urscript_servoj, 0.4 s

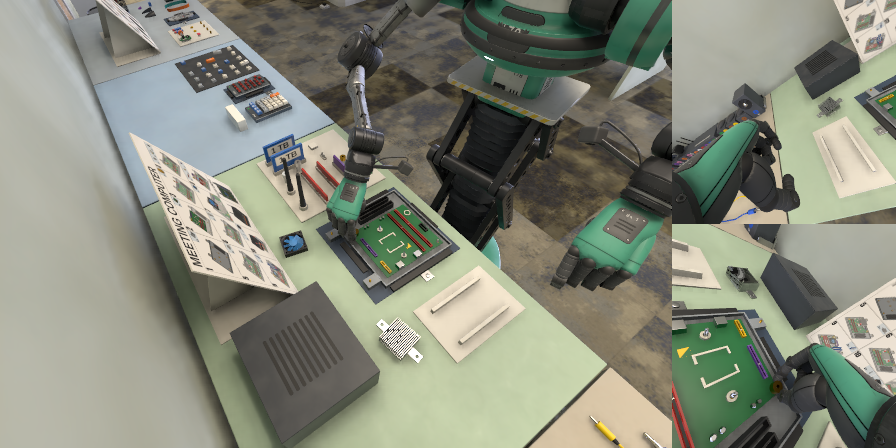R joints 34 32 -57 96 23 -58 36, 495 -67 24, 2 -1 -100, 94 35 1, 0, tips 9 40 124, 25 58 126, 6 45 69, -10 42 62, -22 40 56. L joints -6 57 12 129 49 -79 26, 415 329 214, 0 0 -100, -100 2 0, 24, tips 17 -20 107, 16 -74 108, 6 -44 74, -10 -40 66, -21 -39 59. Torso joints 382. Base. Camera 846 295 703, -39 -47 -79, -72 69 -5
servoj([0.5974, 0.5555, -1.0019, 1.6723, 0.3968, -1.0090, 0.6212]) # right
rq_move(255) # right
set_thumb([0.009, 0.040, 0.124]) # right
set_index([0.025, 0.058, 0.126]) # right
set_middle([0.006, 0.045, 0.069]) # right
set_ring([-0.010, 0.042, 0.062]) # right
set_little([-0.022, 0.040, 0.056]) # right
servoj([-0.1030, 0.9975, 0.2093, 2.2508, 0.8576, -1.3740, 0.4505]) # left
rq_move(190) # left
set_thumb([0.017, -0.020, 0.107]) # left
set_index([0.016, -0.074, 0.108]) # left
set_middle([0.006, -0.044, 0.074]) # left
set_ring([-0.010, -0.040, 0.066]) # left
set_little([-0.021, -0.039, 0.059]) # left
set_torso([0.382])
set_base([0.000, 0.000, 0.0000])

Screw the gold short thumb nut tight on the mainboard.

servoj([0.5953, 0.5570, -1.0040, 1.6790, 0.4003, -1.0115, 0.6202]) # right
rq_move(254) # right
set_thumb([0.017, 0.043, 0.123]) # right
set_index([0.020, 0.048, 0.122]) # right
set_middle([0.006, 0.045, 0.068]) # right
set_ring([-0.010, 0.042, 0.061]) # right
set_little([-0.021, 0.040, 0.056]) # right
servoj([-0.1082, 0.9963, 0.2150, 2.2537, 0.8579, -1.3743, 0.4496]) # left
set_thumb([0.017, -0.019, 0.107]) # left
set_base([0.000, 0.000, 0.0002])
